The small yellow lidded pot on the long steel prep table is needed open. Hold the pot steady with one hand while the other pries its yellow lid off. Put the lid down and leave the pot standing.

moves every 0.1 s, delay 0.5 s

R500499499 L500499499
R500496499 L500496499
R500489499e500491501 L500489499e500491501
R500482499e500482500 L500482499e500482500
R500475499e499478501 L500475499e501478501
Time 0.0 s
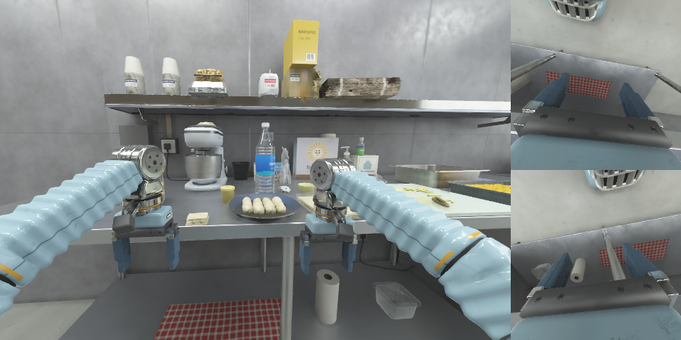C508 R543577343500600500400500493094e568552275 L442569336500600500400500493094e430552268

R500473499e498479503 L500473499e503479503
R500474500e498479503 L500474500e504478501
R500476500e499479501 L500476499e502478500
R500478499e500479500 L500477499e499479500
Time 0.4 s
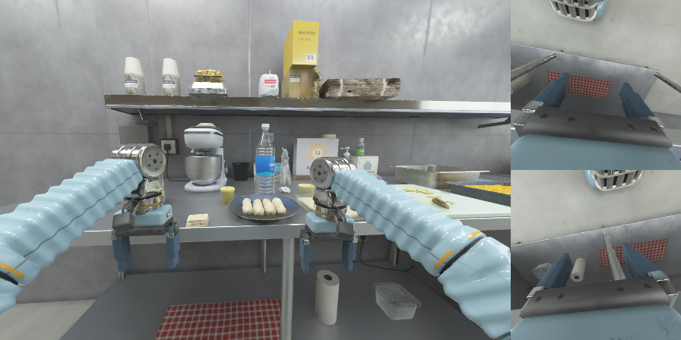C508 R543576343500600500400500493094e568552275 L442569336500600500400500493094e431552269

R500480499e501478499 L500480499e496479501
R500486499e502481498 L500486499e496481498
R500493499
hold
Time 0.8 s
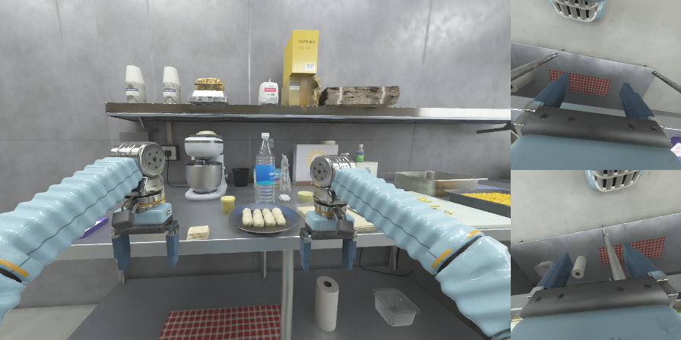C508 R543575343500600500400500493094e567552276 L442568336500600500400500493094e432552269

hold
hold
R495492501502506502500 L502498502502495497500
R489486504504513504500 L503497505503489494500
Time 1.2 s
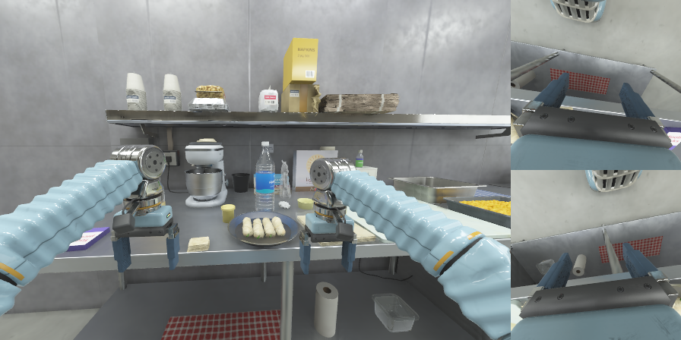C508 R543577343500600500400500493094e568552275 L442570336500600500400500493094e430552268

R484482507506518506500 L502497506504484491500
R481480509507522508500 L503496508505481489497
R478477511507525510500 L504493510505478486500
R477476513507527512497 L505490511504476484500
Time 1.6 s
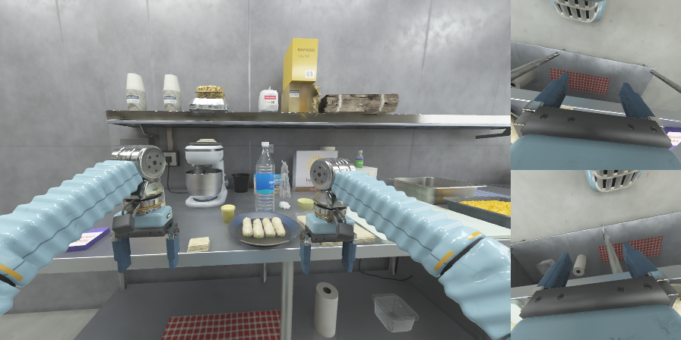C508 R542576344499600501400499496094e567552275 L442569336502600501401502490094e430552268

R476477516506528514500 L505486512502475483500
R475479517506528515500 L506483512501475482497
R475482519505528516500 L506481512500476482500
R476482520504527517500 L505477511500477481500
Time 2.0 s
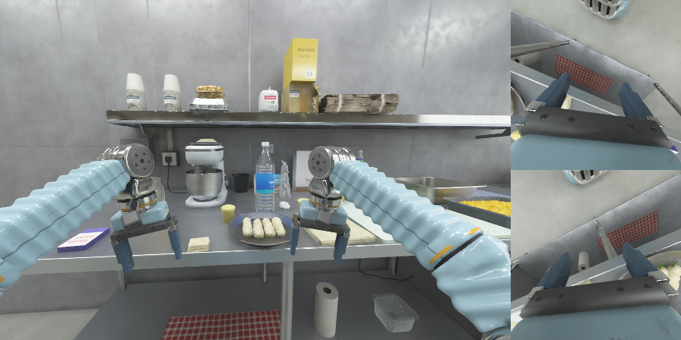C508 R534567348490599512405487527094e565552277 L444568340517598510409519463091e428552267

R475484523503527518500 L505472512499477480500
R475487524502526519500 L504470513497478479500
R475490526501525520500 L505472516495479478500
R476492528501524521497 L505477520494481478496
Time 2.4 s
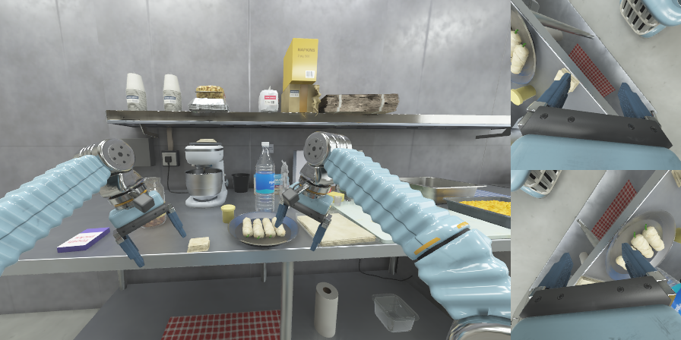C508 R524559355477594527429465562091e561552280 L446562346536591521436540434088e427552267

R475494529500524522500 L504485526494481477500
R475496529499523523500 L503494531493482477500
R475497529499522524500 L503503537492483476500
R476499530498521525500 L502510541491485476500
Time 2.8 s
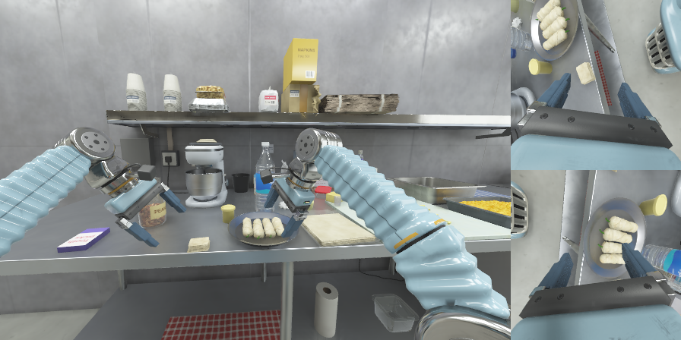C508 R513553366465585540471449581091e556553284 L448550352553578532477550417088e427554271

R476500530497520526500 L501516543491487477500
R476502530496518526497 L501519543492488479497
R476503528496517526500 L501521540492490481500
R478503527496516526500 L501522537493492483500
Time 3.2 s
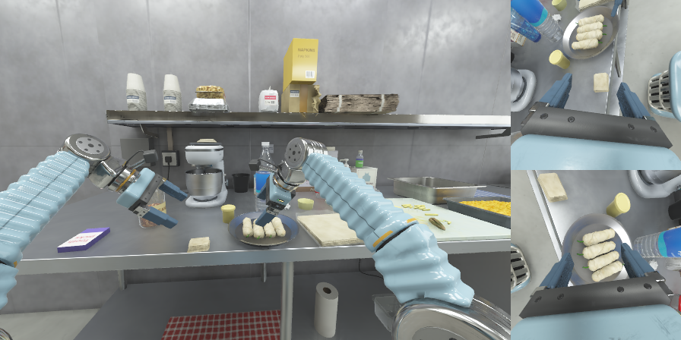C508 R501552379455572553518449584088e553554286 L450547365568561541517541410084e425556277

R481504525496513524500 L501521533494494485500
R484504522497510520500 L500518527495496488500
R487503516497508516500 L500514520497497491500
R491502511498505512500 L501509514498497494500
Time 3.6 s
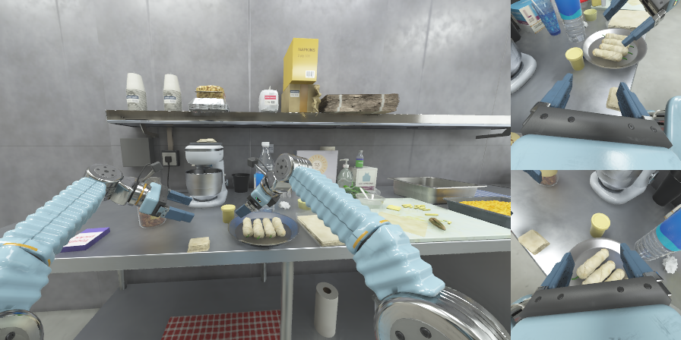C508 R490553392447557563557470576085e551555289 L450555384577544546543519412081e423561285

R496500505499503507500 L501504507499498497500
R500499502
hold
L501498499
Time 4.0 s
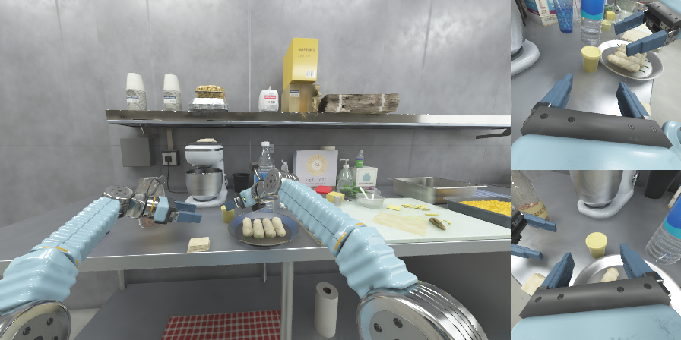C508 R483555402442544569575495566085e548557292 L450564396581533549551502414081e422567293

hold
hold
R501498498 L501497498
R501497498
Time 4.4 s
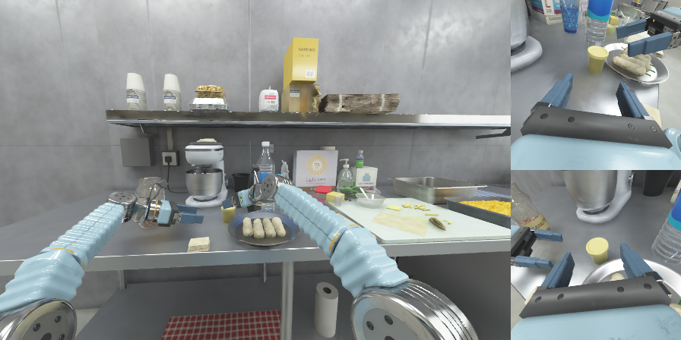C508 R481555404441541570577500564085e547557293 L450565398581531550552500415081e422568294

R501497498 L502497498
hold
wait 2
R497504504500500500495
R493509510500500500490
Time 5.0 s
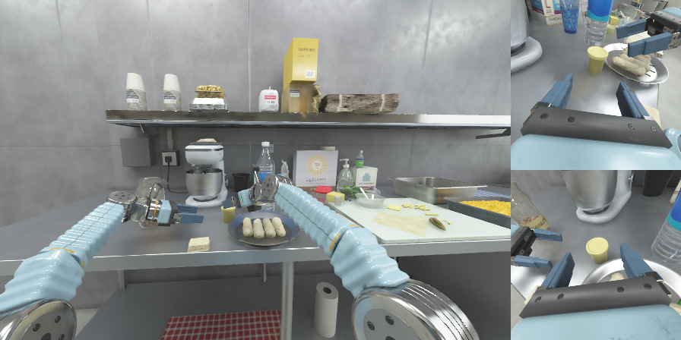C508 R482555403441541570577500564085e548557293 L450565398581531550552500415081e422567294

R488512516 L500499500
R485512518
R485510518
R487506516
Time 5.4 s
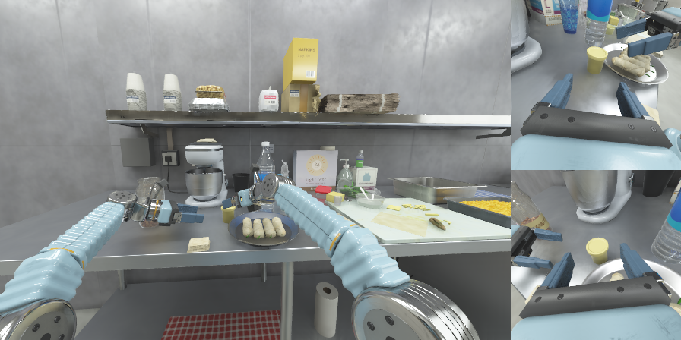C508 R481556404441541570577500564080e547557294 L450565398581531550552500415081e422567294

R490502512
R494501507501500500497
R498499503
R500499500
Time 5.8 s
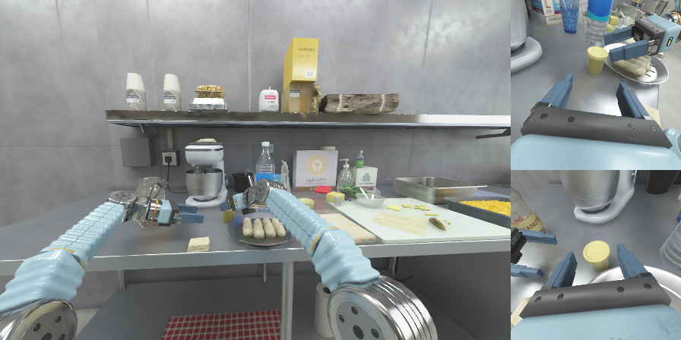C508 R475562412441541570577500564075e541563301 L450565398581531550552500415081e422568294

hold
hold
hold
hold
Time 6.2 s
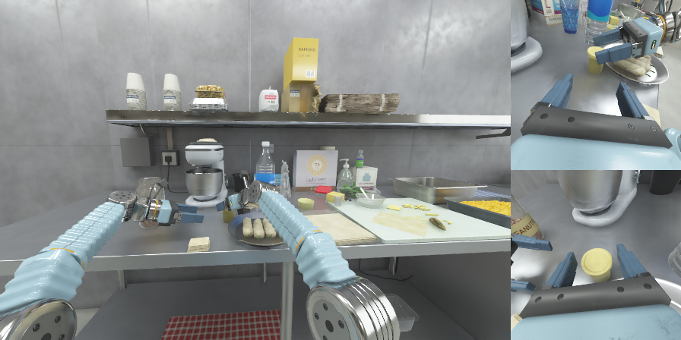C508 R472563416441541570576500564072e537567306 L450565398581531550552500415081e422567294

R501498499500500501460
R501498499500500501460
R501498499500500500460
R501498499500500500460
R501499499500500500490
R501498499500500500490
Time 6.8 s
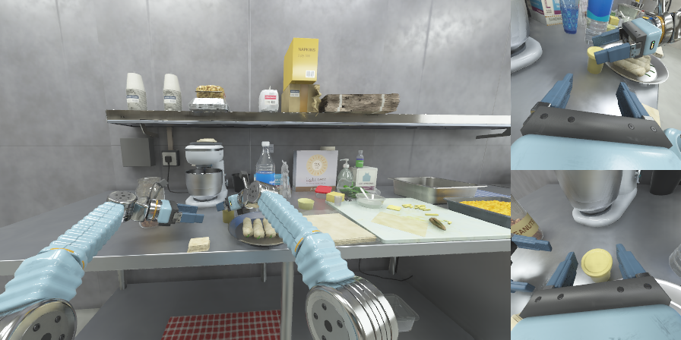C508 R472563416441541570576500564072e537567306 L450565398581531550552500415081e422568294

R499497498500500500490
R497495496
R493494493500499500500 L505501501500501500494
R489494490501498500500 L511506505500502500500
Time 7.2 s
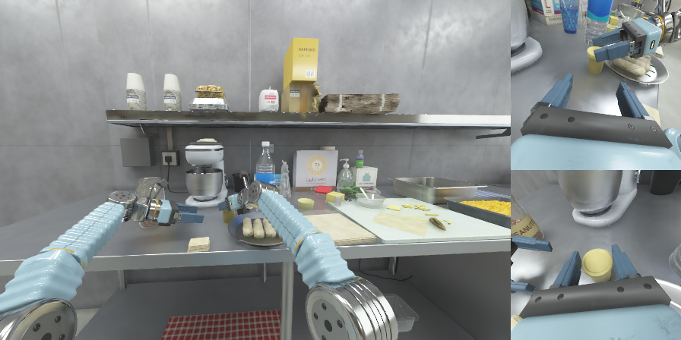C508 R472563416441541570576500564057e537567306 L450565398581531550552500415081e422568294

R486497489501498500500 L519511511500502500492
R486499489500498500500 L526514515500502500500
R489502491 L529513516500502500500
R493504494 L528510514
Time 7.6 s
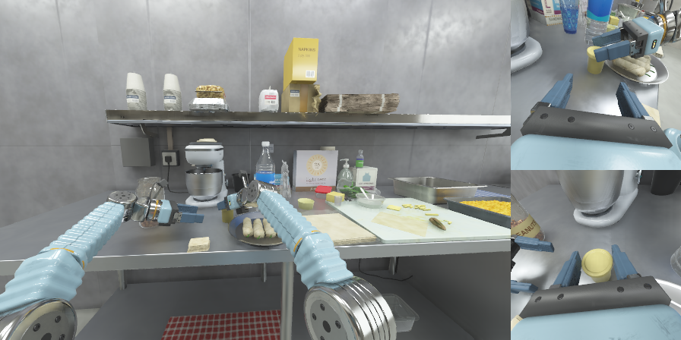C508 R470562415441541570576500565056e536567306 L450565398581531550552500415081e422568294

R497502496 L523506511
L517503507
L509500504
L503499501
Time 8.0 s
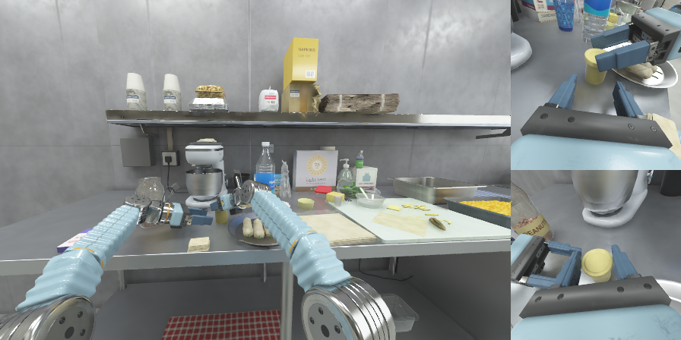C508 R464562410439541568574500567056e534565303 L460571405583531546549500413068e426572301

hold
hold
hold
L501498499500500500460
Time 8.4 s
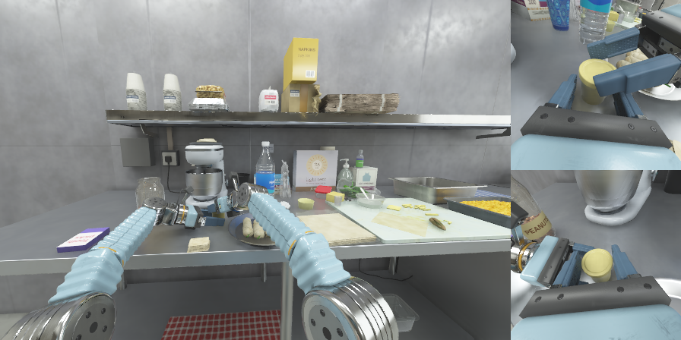C508 R463563410439541568574500567056e534565303 L467574409583531546549500413068e429574304

L501498499500500500460
L501499499500500500460
L501499499500500500460
L501499499500500500490
L501499499500500500490
R501498499 L501500499500500500490
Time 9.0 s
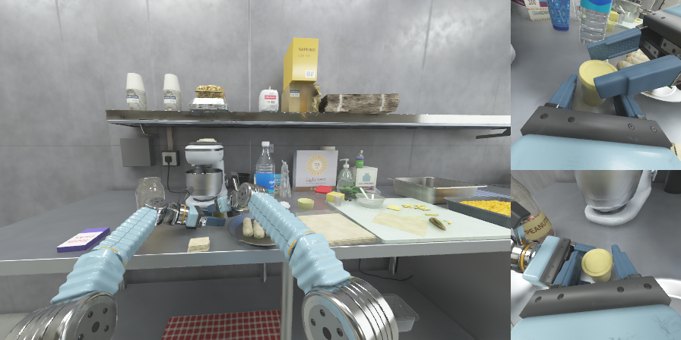C508 R463563410439541568574500567056e534565303 L467574409583531546549500413054e429574304

R501497499499499502500 L501501499
R501496499498500503500 L501502499
R501494499496500504500
R501494500496500504500
R501492500496500505500
R501491498
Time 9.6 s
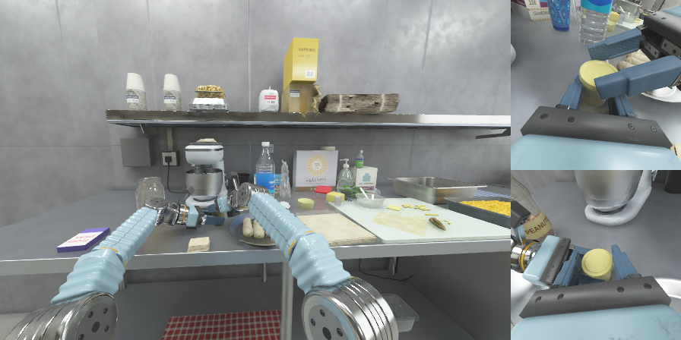C508 R463563410439541568574500567056e534565303 L467574409583531547549500413047e429574304

R502492496501500499500 L501501499
R503492494504500496500
R504493492506500494500 L501500499
R504494492505500495500
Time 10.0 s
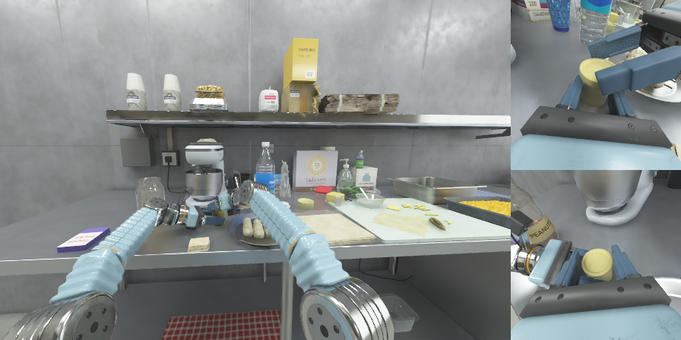C508 R463561410436541565574508567056e534567305 L467574409583530547549500413047e429573304

R503497495502500497500
hold
hold
R500498499
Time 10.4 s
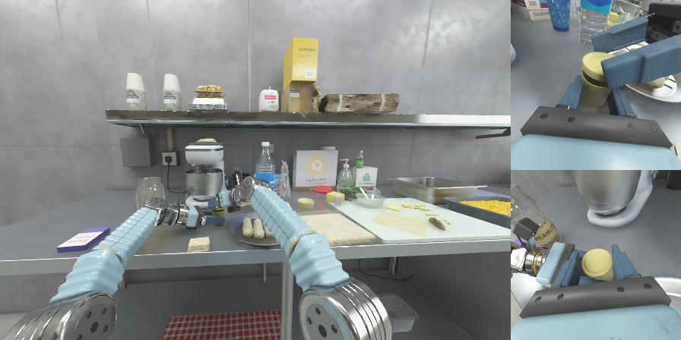C508 R464558408437541566574505567056e534565303 L467574409583530547549500413047e429573304

hold
hold
L501499499500500501525
hold
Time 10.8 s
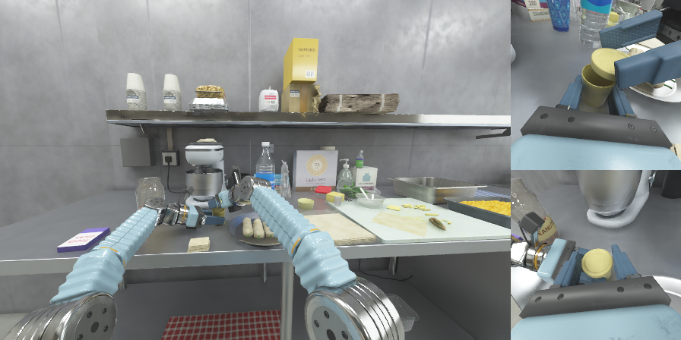C508 R464557407439541568574500567056e535564301 L467574409583530547549500413047e429573304

hold
hold
L497498497
L491496493
L483493489
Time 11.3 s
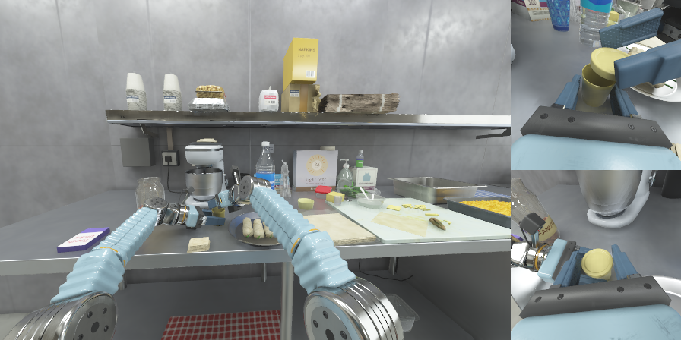C508 R464557407439541568574500567056e534564301 L468574409583531547549500413070e429573304

L476491484500499500500
R497498497500499500500 L469491479500498500500
R489496492500498500500 L463489474500497500500
R479495487500497500500 L459489471500496500500
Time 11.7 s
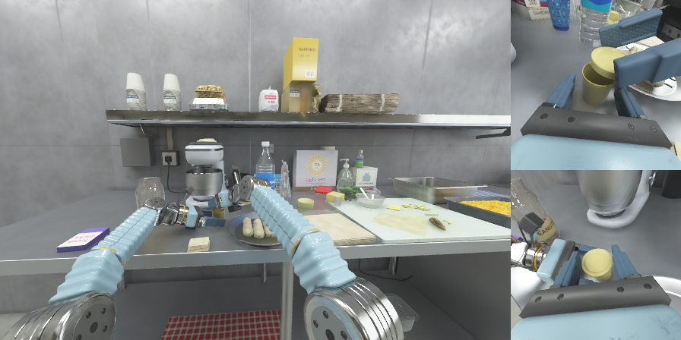C508 R464557407439541568574500567056e534564301 L466573408583531547549500413072e428573303

R471495482500495500500 L458489470500495500500
R464498479500493501500 L458489469499495500500
R459501476500493501500 L459489468499495501500
R455503473501492500500 L459489466500495501500
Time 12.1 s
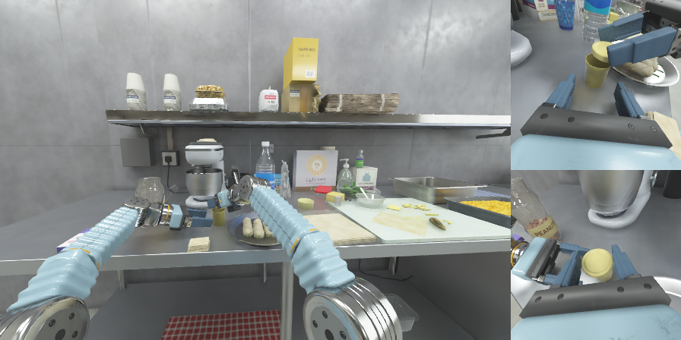C508 R462557406438541567573500568056e533564301 L452570399582531549552500414072e422567294

R454507473501492500500 L461488466500494500500
R455511474500492501500 L462487465500494500500
R457514474500492501500 L463486465500494501500
R459516475500492500500 L466487465499494501500
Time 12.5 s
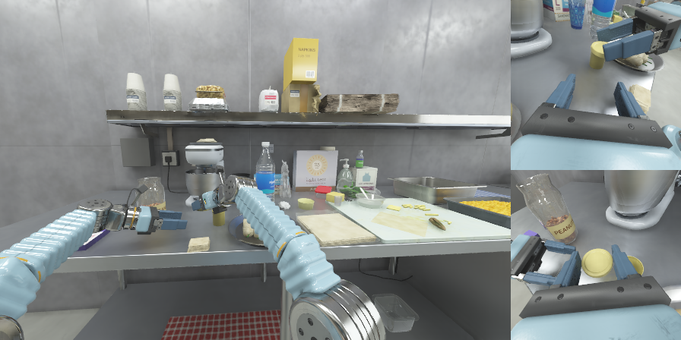C508 R447557397432541561567500574056e527565300 L434566386577531555558500419072e416561279

R463520477500493500500 L471488468499495500500
R471521482500495500500 L477489474500496500500
R480521487500496500500 L483490479500497500500
R488518491 L489494487
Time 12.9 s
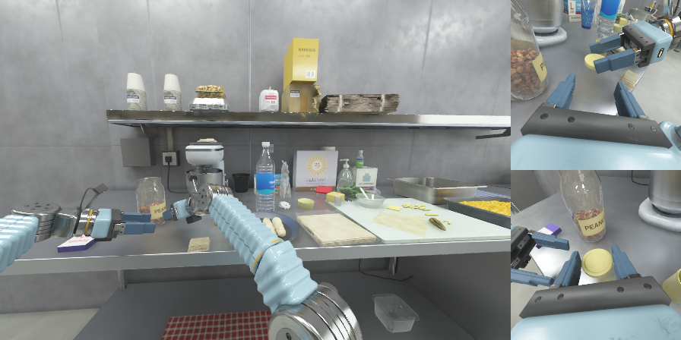C508 R427562386425541553558500582056e520567299 L416561371572531563566500425072e414557266

R495513495 L496497494
R499507497
R502502499
R502499499
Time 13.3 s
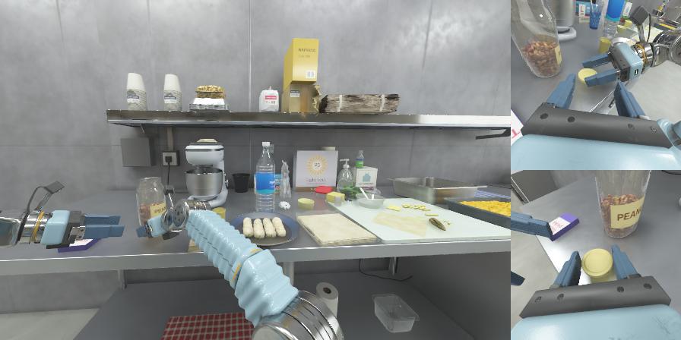C508 R413571378421541546551500586056e515568298 L405557360567531567571500429072e414555258

hold
L501498499
R501499499500499500515
hold
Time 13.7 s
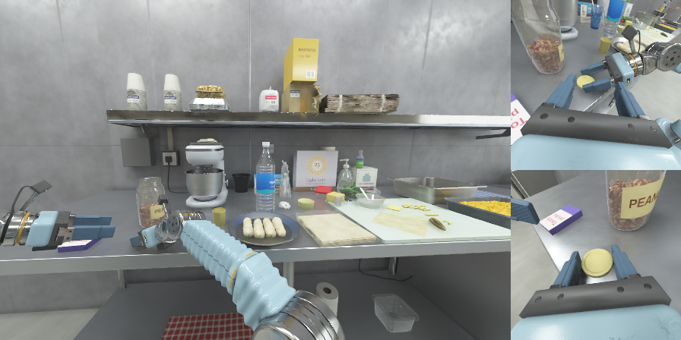C508 R412576377421541546550500587056e516568297 L404557359567531567571500429072e413555258

R501499499500500500500
hold
R501496498
R504491497
R509484495500499500500
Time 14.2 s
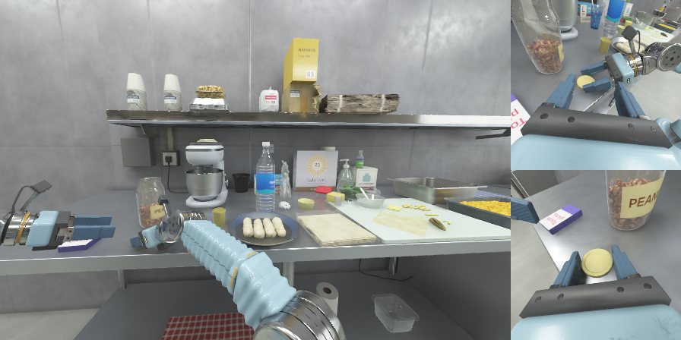C508 R412576377421541545550500587065e516568298 L404557359567531567571500429072e413555258

R513478492500498500500
R518474489500497500500
R522470486500496500500
R524470485500494500500
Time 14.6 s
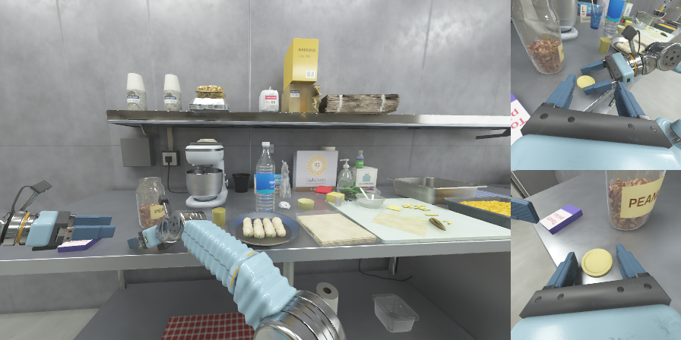C508 R412575377421541545550500587071e516567297 L404557359567531567571500429072e413555258

R524474485500494500500
R521479486500494500500
R517483488500495500500
R511488492500497500500
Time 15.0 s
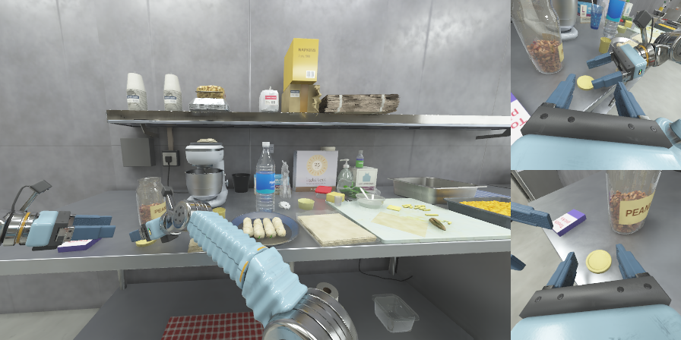C508 R418566373419541543547500588071e522563295 L404557359567531567571500429072e413555258

R506494496
hold
hold
R501498499
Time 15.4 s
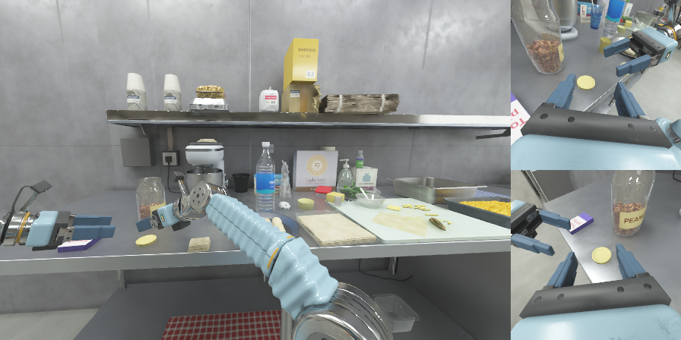C508 R427556368416541536539500592071e530560293 L404557359567531567571500429072e413555258

hold
hold
hold
hold
